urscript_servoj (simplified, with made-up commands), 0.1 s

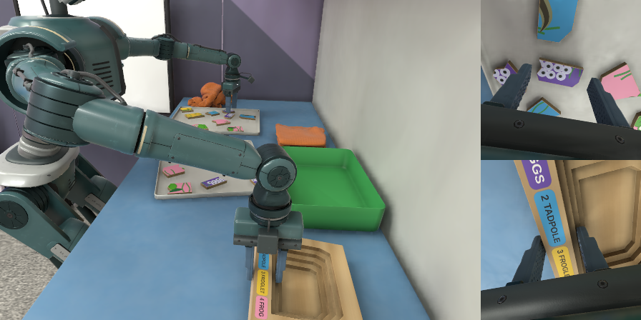R joints 97 64 -117 73 -81 71 -74, 486 -490 56, -1 0 -100, 98 -17 0, 41. L joints 79 61 -91 48 94 -79 -36, 495 574 50, -1 -1 -100, -39 -92 1, 72. Torso joints 314. Base. Camera 388 -971 498, 9 90 -42, 100 -9 3
right: servoj([1.6924, 1.1201, -2.0452, 1.2689, -1.4097, 1.2461, -1.2869])
right: rq_move(160)
left: servoj([1.3800, 1.0637, -1.5922, 0.8410, 1.6323, -1.3795, -0.6249])
left: rq_move(88)
set_torso([0.314])
set_base([0.000, 0.000, 0.0000])

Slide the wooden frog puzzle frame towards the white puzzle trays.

right: servoj([1.7410, 1.2486, -2.0561, 1.5203, -1.5011, 1.2578, -1.1839])
right: rq_move(165)
